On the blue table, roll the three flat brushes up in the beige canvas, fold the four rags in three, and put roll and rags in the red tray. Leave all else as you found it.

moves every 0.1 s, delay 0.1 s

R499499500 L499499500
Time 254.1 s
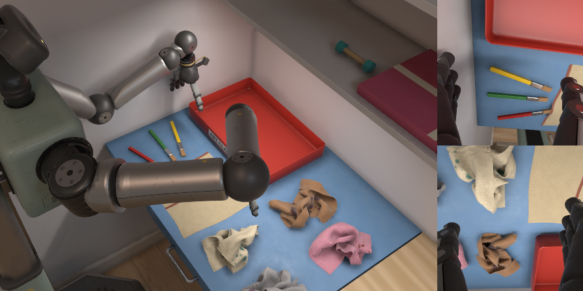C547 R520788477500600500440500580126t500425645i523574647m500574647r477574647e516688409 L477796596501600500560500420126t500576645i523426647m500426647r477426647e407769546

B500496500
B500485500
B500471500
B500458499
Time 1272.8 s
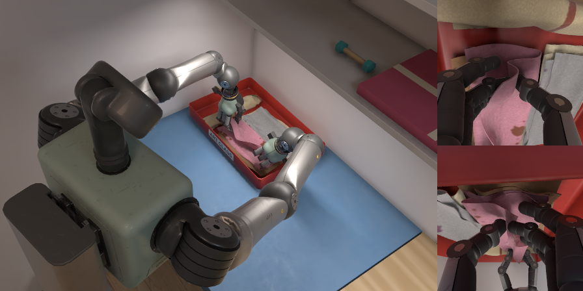C547 R545820545473584547417504444000t500487646i523519646m500505642r477520647e540746441 L519821584510599507580488559000t500511646i523480647m500497638r477480647e459729526

R496500496497500503500 L489497499497500504500
R496499496 L494498496498500502500
R498498495499500501500
R499498495
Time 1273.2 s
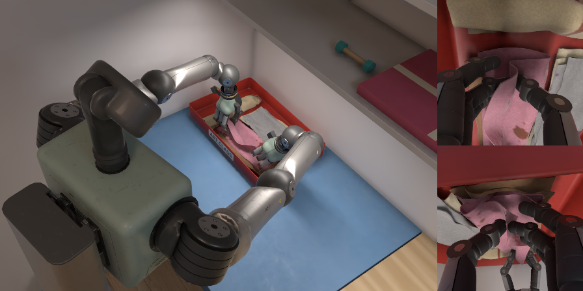C547 R545820545470585544417499444000t500487646i523519646m500505642r477520647e539741444 L516821585506600504580493559000t500511646i523480647m500497638r477480647e458730527

hold
hold
hold
hold
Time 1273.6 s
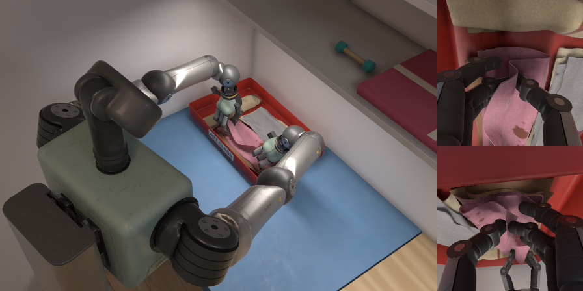C547 R544820545470585543417499444000t500487646i523519646m500505642r477520647e539741445 L517821585506600504580493559000t500511646i523480647m500497638r477480647e458730527

L497497496
L497497495
hold
hold
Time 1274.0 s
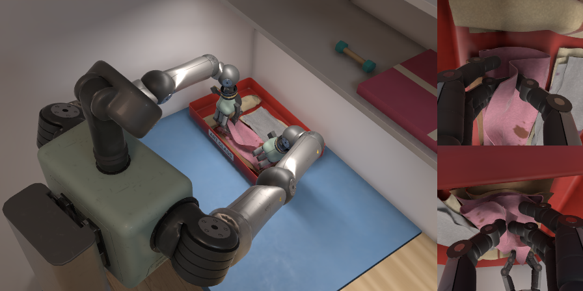C547 R544820545470585543417499444000t500487646i523519646m500505642r477520647e539741445 L516821584506600504580493559000t500511646i523480647m500497638r477480647e458730527

hold
Lt500498499m500499502
Lm500492504
hold
Lm500492504
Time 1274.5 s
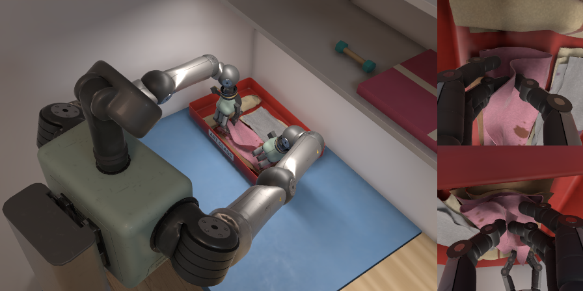C547 R544820545470585543417499444000t500487646i523519646m500505642r477520647e539741445 L516821584506600504580493559002t500510645i523480647m500491642r477480647e458730527

Lm500492503
Lm500492503
Lm500493503
Lm500495502
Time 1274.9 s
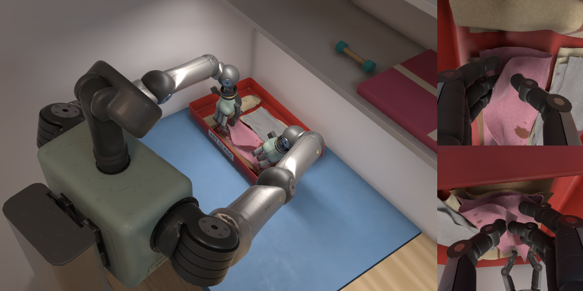C547 R544820545470585543417499444000t500487646i523519646m500505642r477520647e539741445 L516821584506600504580493559010t500510645i523480647m500482645r477480647e458730527

Lm500497501
hold
hold
L497496496
L497494496e497503501
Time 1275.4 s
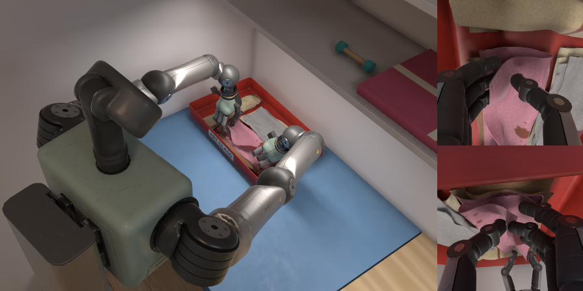C547 R544820545470585543417499444000t500487646i523519646m500505642r477520647e539741445 L516820584506600504580493559013t500510645i523480647m500479646r477480647e458730527

L496492496e495506501
L495491495e494506502
L494490495e494505502
L493491494
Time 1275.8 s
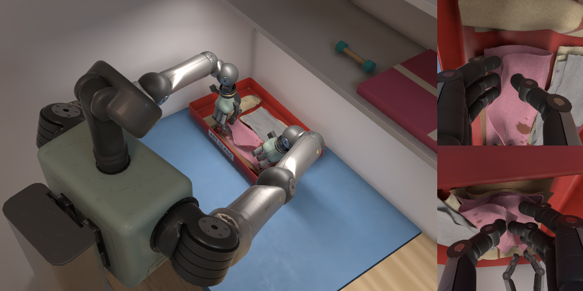C547 R544820545470585543417499444000t500487646i523519646m500505642r477520647e539741445 L515817583506600504580493559013t500510645i523480647m500479646r477480647e454733528

L493491494
L493491494
L493492493
L493493493501500499500
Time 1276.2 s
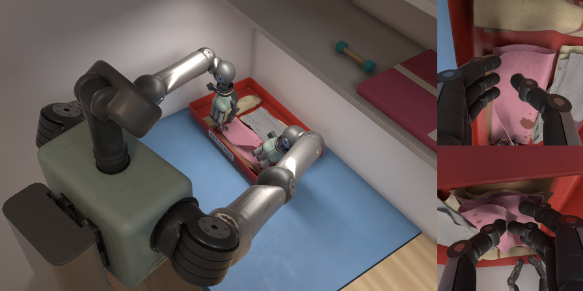C547 R544820545470585543417499444000t500487646i523519646m500505642r477520647e539741445 L512814582506600504580493559013t500510645i523480647m500479646r477480647e451736529

L493493494
L493493494501500499500
L496491493501501498500e495513496
Re500503499 L497492494501501498500e498521490
